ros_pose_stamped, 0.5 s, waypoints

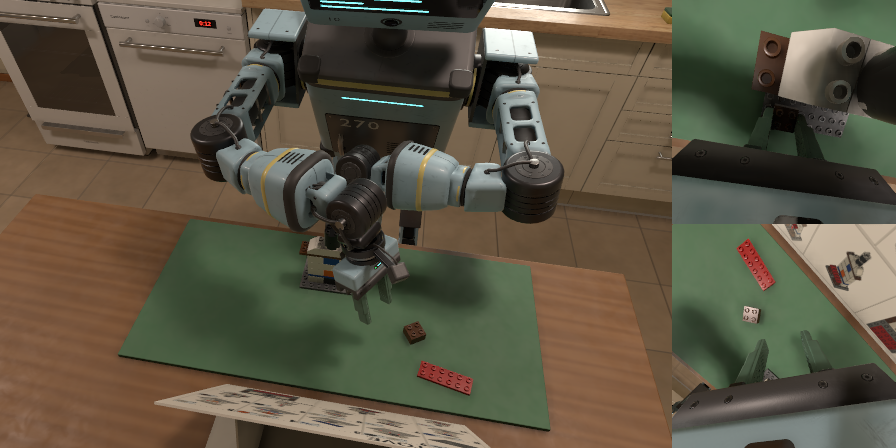R 588 45 130, 14 22 -97, 85 -53 0, 46. L 406 -23 38, 26 0 -96, 1 -100 0, 31. Base. Camera 1080 53 843, -68 -11 -72, -17 99 1
right_pose: {position: {x: 0.5880, y: 0.0445, z: 0.1296}, orientation: {x: -0.868, y: -0.480, z: -0.114, w: 0.063}}
right_gripper: {position: 0.0464}
left_pose: {position: {x: 0.4064, y: -0.0225, z: 0.0375}, orientation: {x: -0.991, y: -0.007, z: -0.133, w: 0.000}}
left_gripper: {position: 0.0305}
base: {forward: 0.0000, left: 0.0000, turn_left: 0.000}

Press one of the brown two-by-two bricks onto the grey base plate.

right_pose: {position: {x: 0.5883, y: 0.0445, z: 0.1294}, orientation: {x: -0.868, y: -0.479, z: -0.115, w: 0.063}}
left_pose: {position: {x: 0.4062, y: -0.0221, z: 0.0365}, orientation: {x: -0.991, y: -0.013, z: -0.130, w: 0.002}}
left_gripper: {position: 0.0465}
base: {forward: 0.0004, left: 0.0002, turn_left: 0.000}
